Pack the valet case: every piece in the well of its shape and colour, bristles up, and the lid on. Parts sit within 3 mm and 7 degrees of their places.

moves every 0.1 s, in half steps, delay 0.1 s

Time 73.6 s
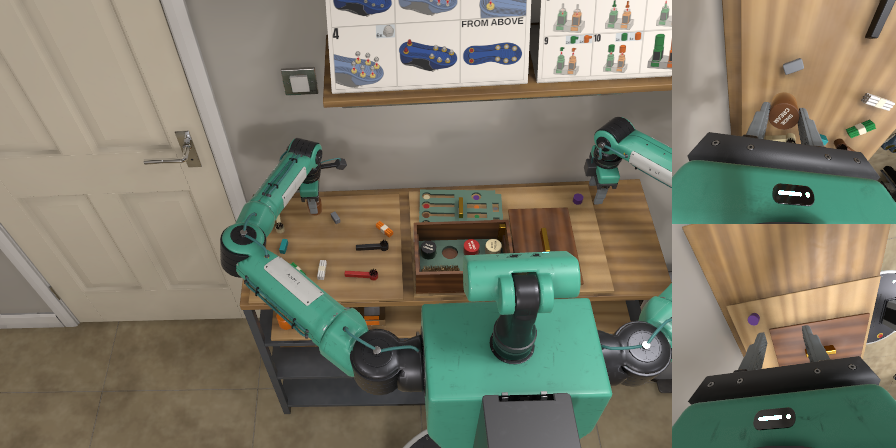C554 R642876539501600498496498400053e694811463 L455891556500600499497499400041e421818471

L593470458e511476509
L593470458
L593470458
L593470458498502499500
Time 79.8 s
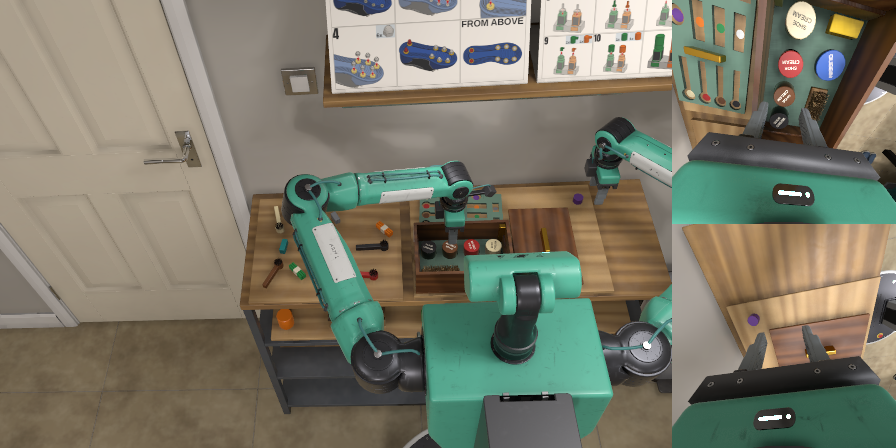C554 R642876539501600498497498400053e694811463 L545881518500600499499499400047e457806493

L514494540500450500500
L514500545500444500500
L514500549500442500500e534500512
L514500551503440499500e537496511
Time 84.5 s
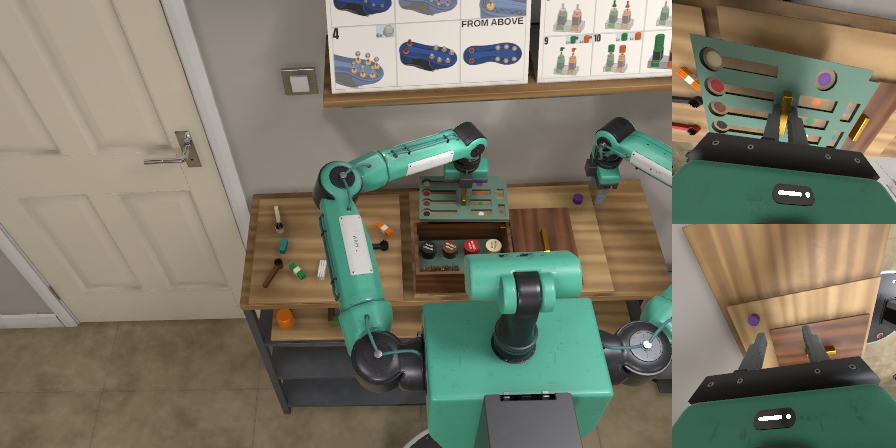C554 R642876539501600498497498400053e694811463 L555876541500600499600500491011e474802497

L487496395498496499500e467478486
L489500400e472484489
L490504409500498500500
L491508432500496500500
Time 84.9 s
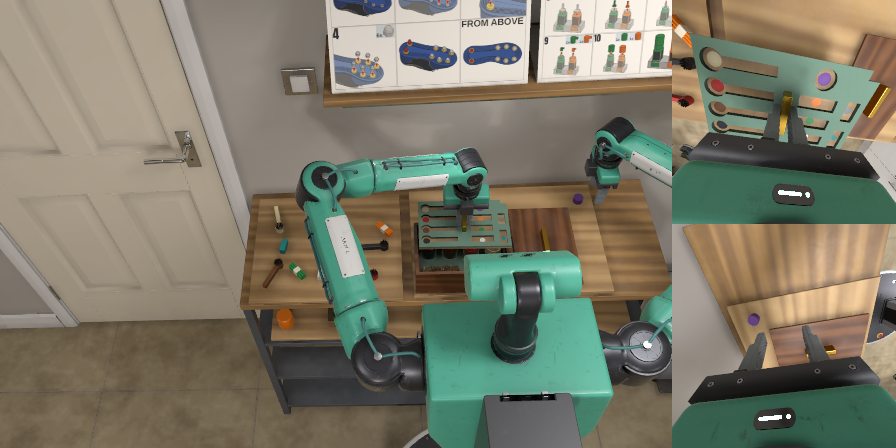C554 R642876539501600498497499400053e694811463 L553876519500600500600500494011e465797494

L492508456
L496504479
L499500493
hold
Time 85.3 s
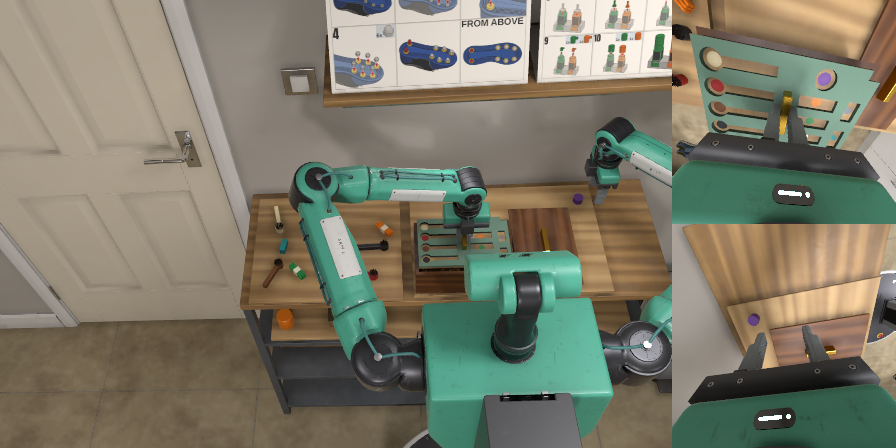C554 R642876539501600498497498400053e694811463 L551877509500600500600500496011e462796493

hold
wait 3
L496498500505500504500
L495500502508500508500
L496506500507500505500
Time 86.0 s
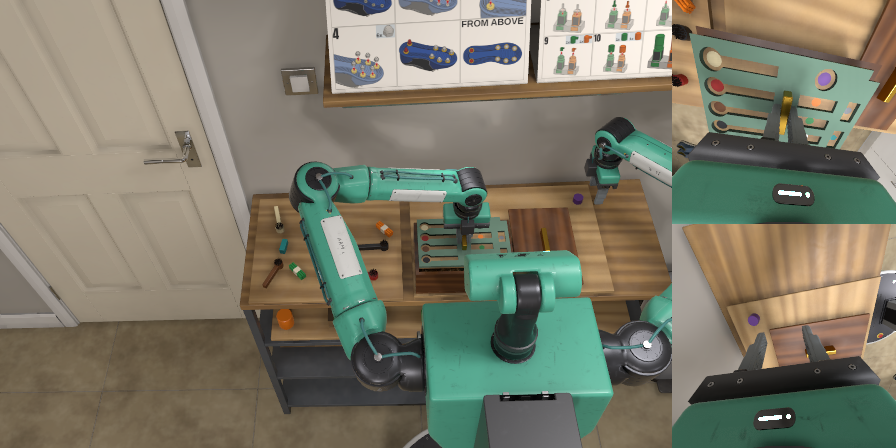C554 R642876539501600498497498400053e694811463 L551878509499600501600501496011e463796493

L497512497
L500508494
L506502492
L505504493496500498500
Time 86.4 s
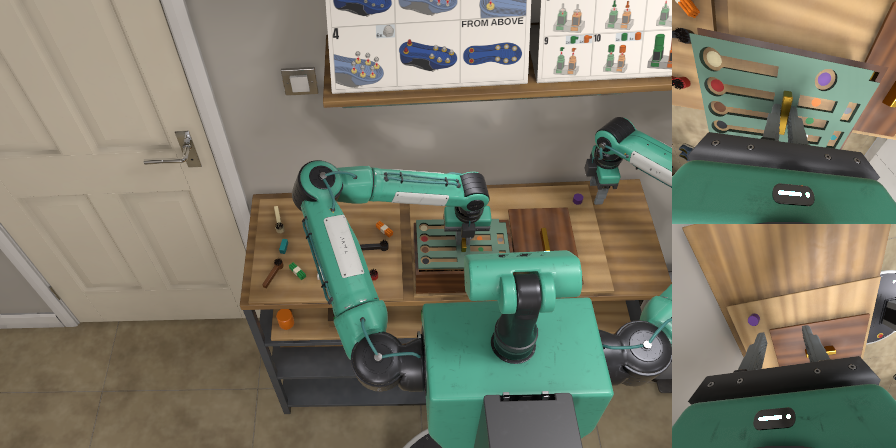C554 R642876539501600498497498400053e694811463 L551880509496600504600504496011e465796493

L500508496495500496500
L496510498495500496500
L496508498495500496500
L498504499
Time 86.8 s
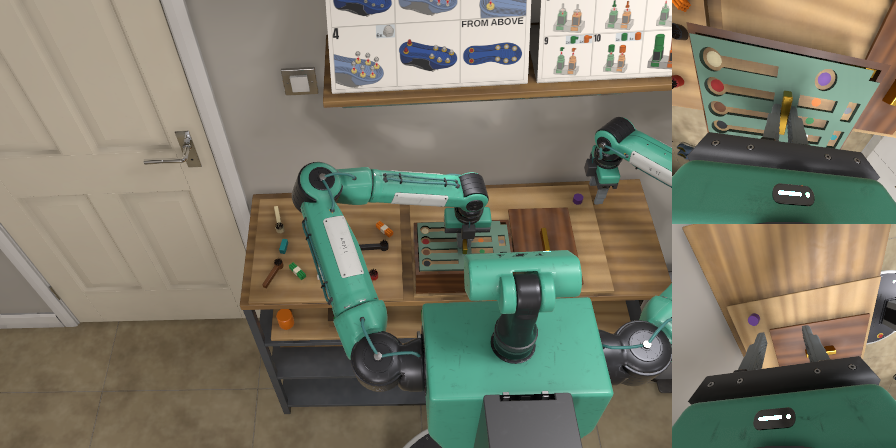C554 R642876539501600498497498400053e694811463 L552882508499600501600501496011e464798494

hold
hold
hold
L496512498e504504502
L496528498e507512505
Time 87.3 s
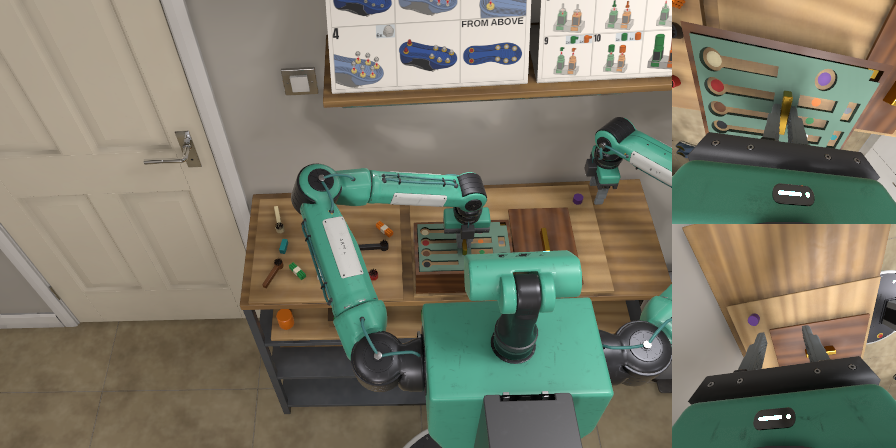C554 R642876539501600498497499400053e694811463 L552882508500600499600500496011e463799494

L498532499e506518507
L499528497
L499520497
L499512497500500500514
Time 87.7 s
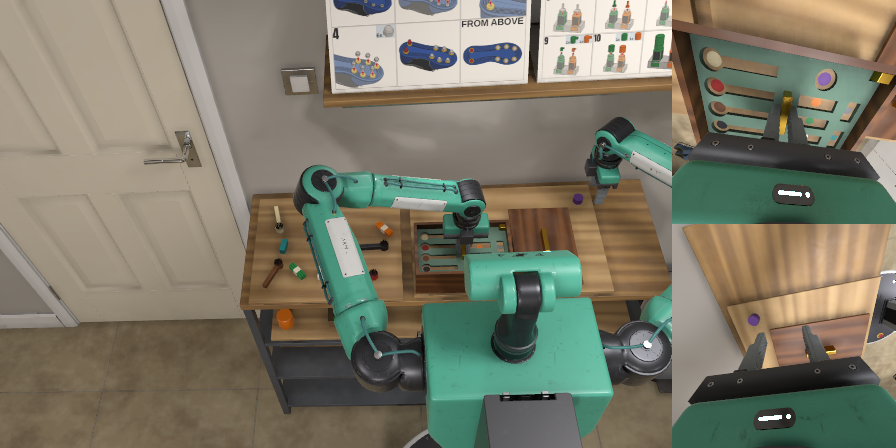C554 R642876539501600498497498400053e694811463 L552889508500600499600500496011e464802495

L499506497
hold
hold
hold
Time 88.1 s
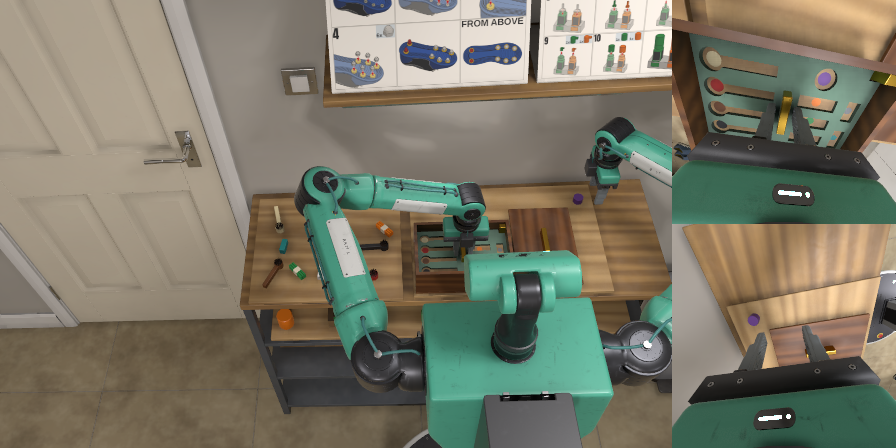C554 R642876539501600498497499400053e694811463 L552891508500600499600500496025e465803495

hold
L499484497
L499470497
L496458498
L494452500
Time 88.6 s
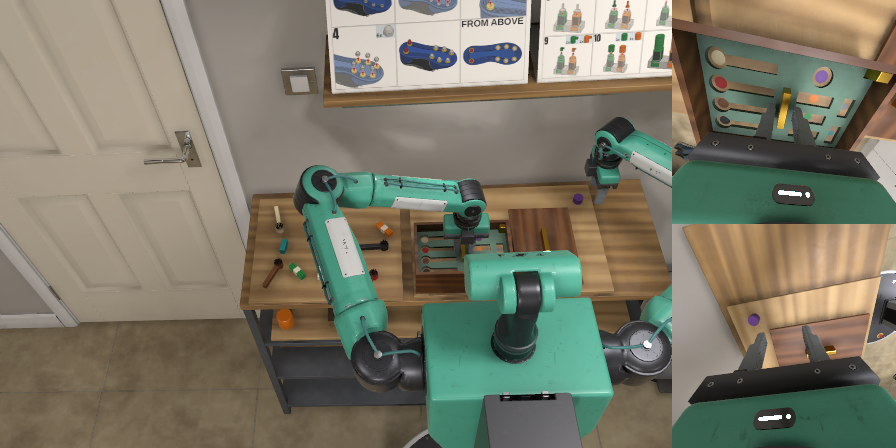C554 R642876539501600498497498400053e694811463 L552887508500600499600500496025e464802495

L482458506500506500500
L465468516500512500529e471486486
L443482528500520500500e456494482
L423492540500526500500
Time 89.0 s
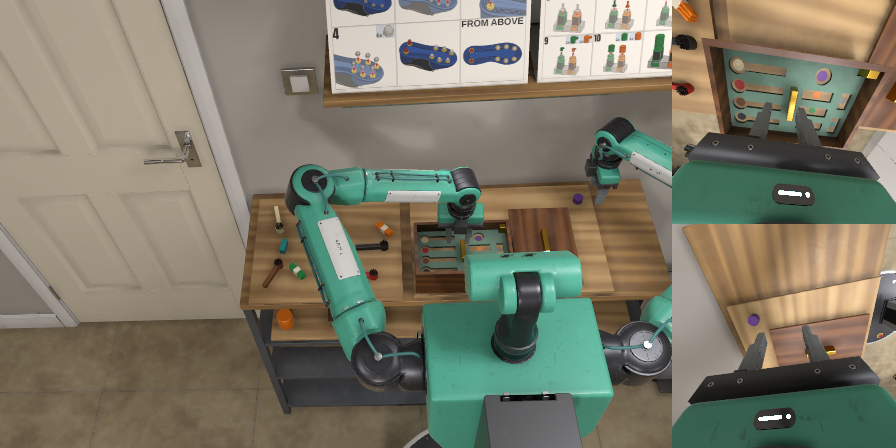C554 R642876539501600498497498400053e694811463 L547879511500600499599500489046e460797492

L412498546500530500500
L407500548500532500500
L407500548500532500500e441516471
L407502548500532500500e447514472
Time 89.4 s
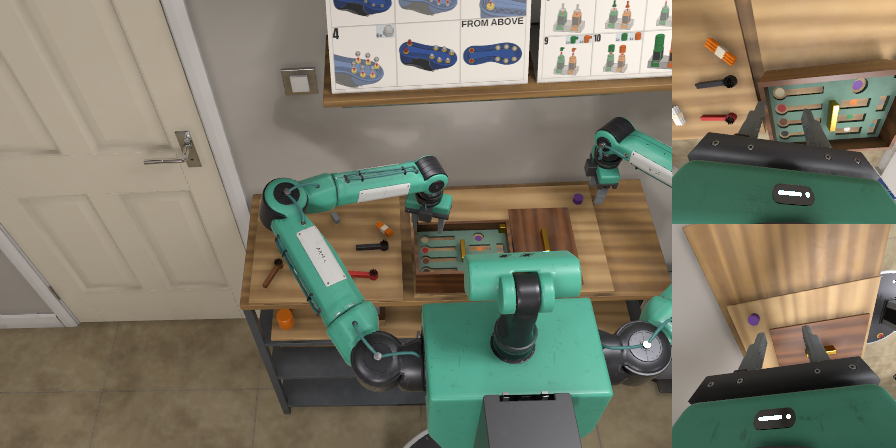C554 R642876539501600498497499400053e694811463 L527879522500600499594500466054e445800486

L407504548500534500500e452518474
L407508548500534500500e460520477
L409518547502532501500e465522479
L414528547502530501500e472528484
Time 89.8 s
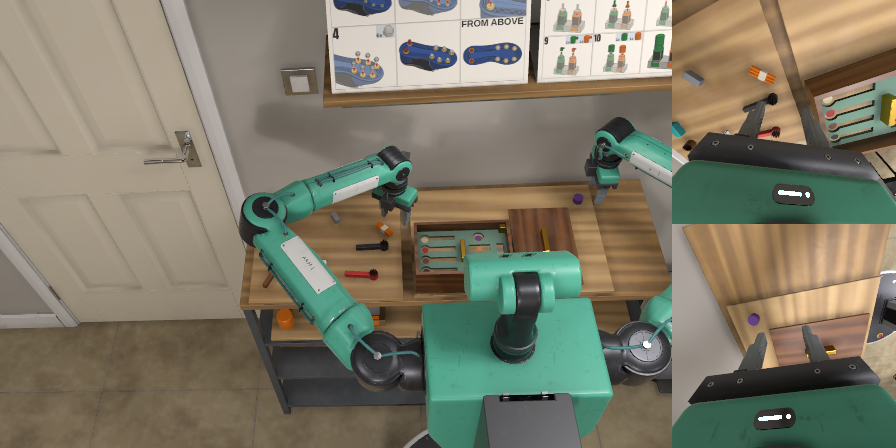C554 R642876539501600498497499400053e694811463 L506881533500600499582499443054e434804480

L414534547502530501500e479530489
L412538546500532500500e482526491
L413536544500532500500
L414534545502530501500
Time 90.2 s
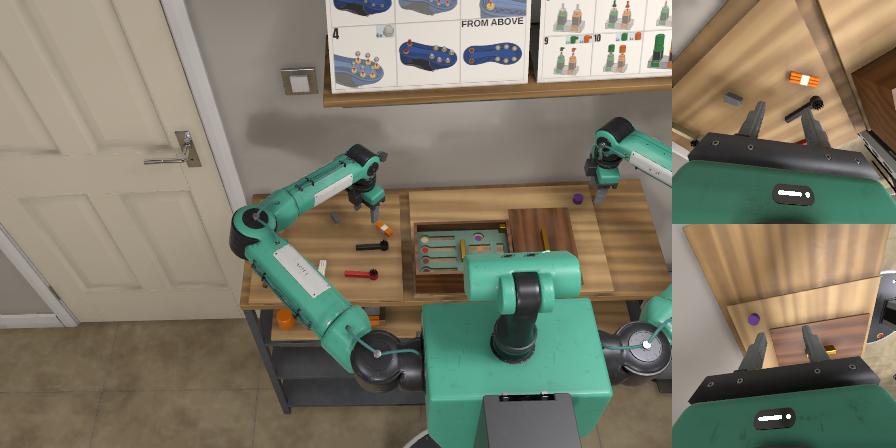C554 R642876539501600499497499400053e694811463 L487889544500600498566499425054e428809476

L419532544502528501500
L426530539502526501500
L443524528502520501500
L465514518502514501500
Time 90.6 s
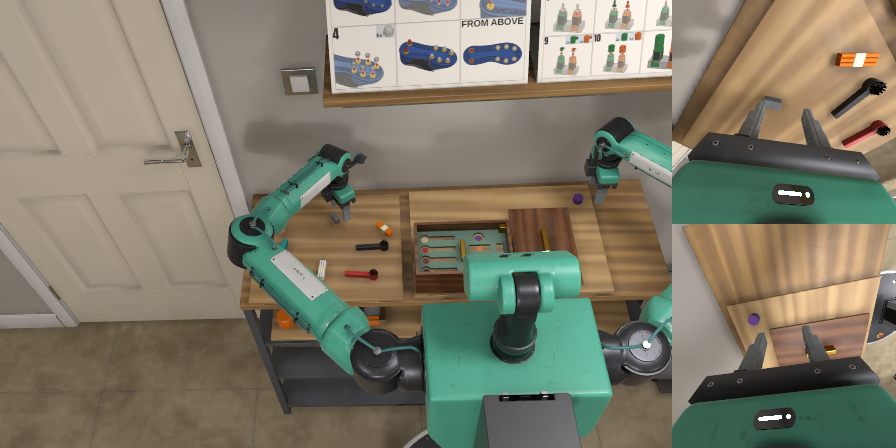C554 R642876539501600498497499400053e694811463 L470897553500600499550499413054e425816475

L484504508e508500508
hold
hold
hold
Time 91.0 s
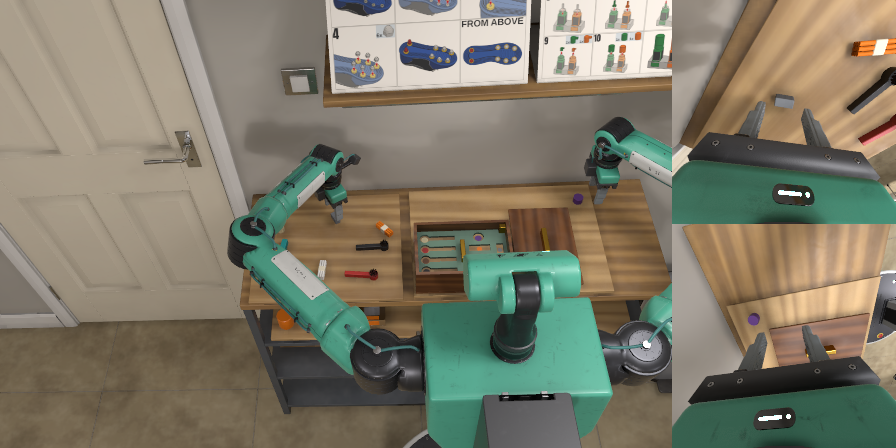C554 R642876539501600499497499400053e694811463 L466898555500600499546499411054e425817475

hold
hold
hold
L503498499
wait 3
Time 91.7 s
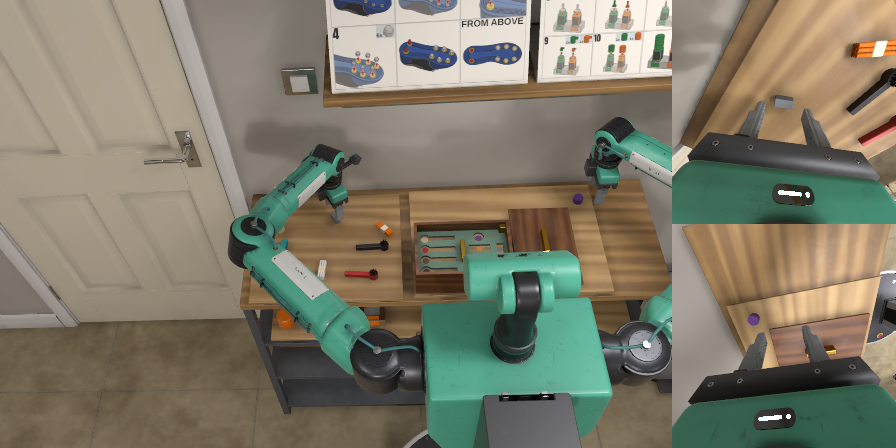C554 R642876539501600498497498400053e694811463 L467898555500600499546499411054e425817475

L499520497500502500500
L497542497500504500500
L499540497
L499522497
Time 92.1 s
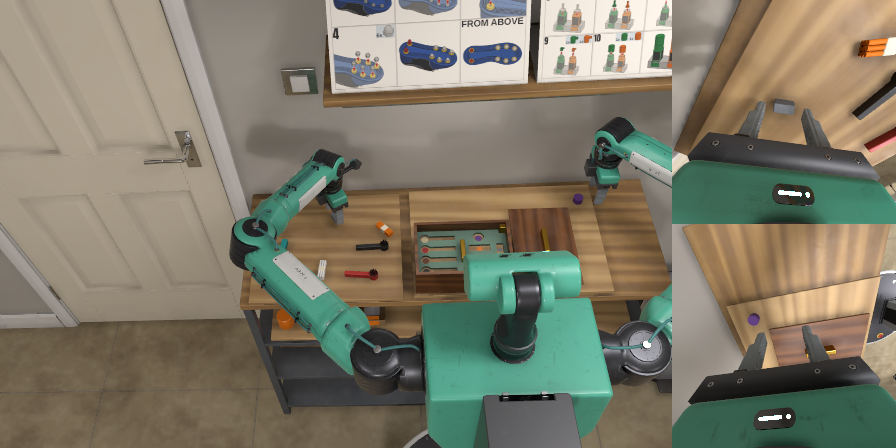C554 R642876539501600498497499400053e694811463 L466904555500600499544499410054e426819475

L501508498
hold
hold
L501498498500500500466
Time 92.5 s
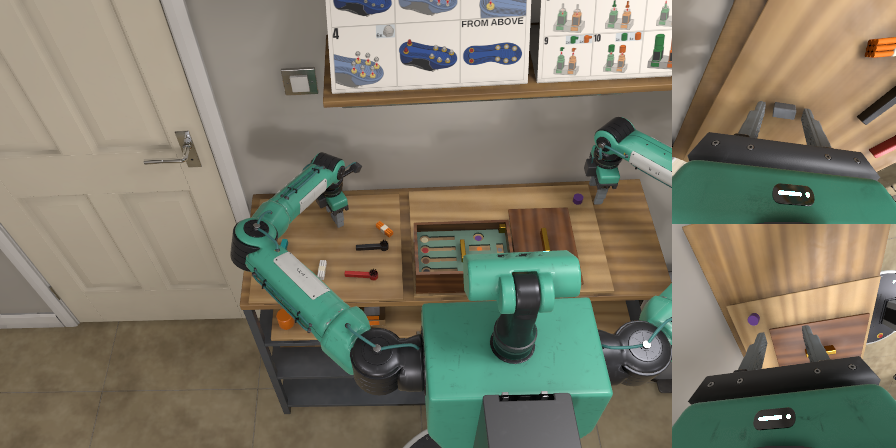C554 R642876539501600498497499400053e694811463 L466906555500600499544499410054e426821476

hold
hold
hold
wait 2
L500474496
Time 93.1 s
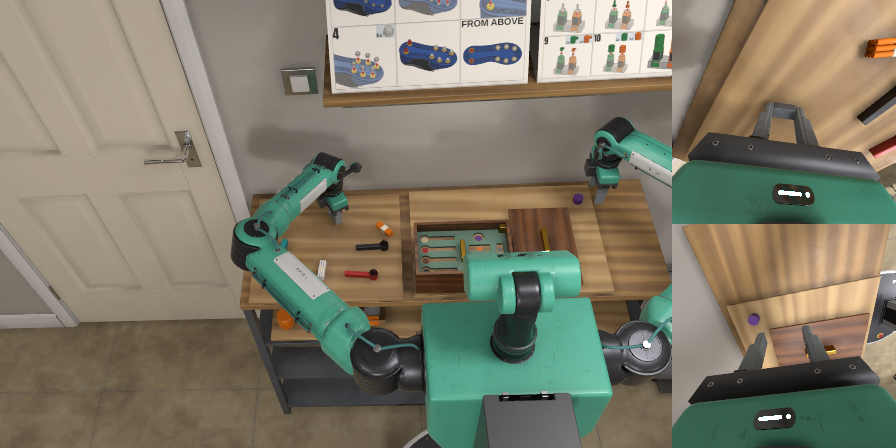C554 R642876539501600498497499400053e694811463 L466906555500600499544499410031e426821476

L504454495
L516450492500502500500e504478502
L530454484500504500500e506474502
L553458476500508500500
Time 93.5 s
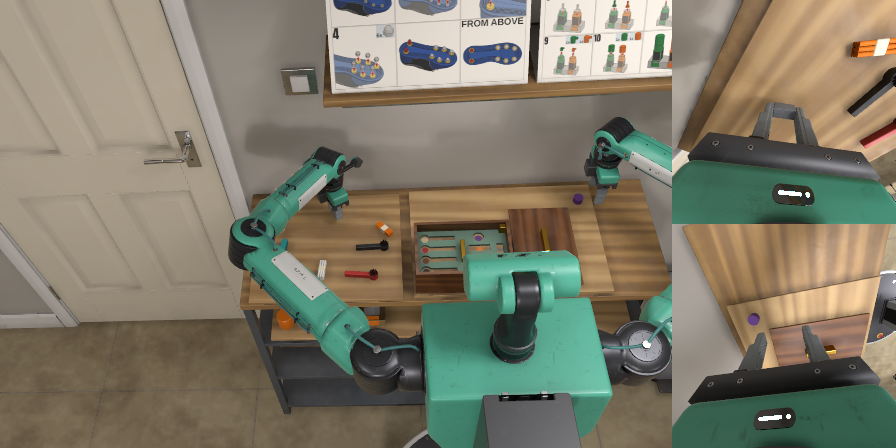C554 R642876539501600498497499400053e694811463 L468899554500600499544499410031e425817475

L574462468500510500500
L586462464500510500500
L589462463498512499500e527478520
L590462461498512499500e530476521
